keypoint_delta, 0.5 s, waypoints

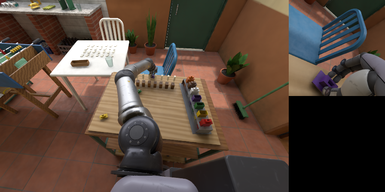R 66 602 695, 0 100 0, 55 0 84, 16, tips 13 25 105, 20 53 106, 6 54 105, -8 34 55. Base. Head -85 52. Camera 1418, 0 79 61, 100 0 0

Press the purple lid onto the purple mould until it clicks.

R500504500509500514491500487t500510497i499491499m499494499r500499500
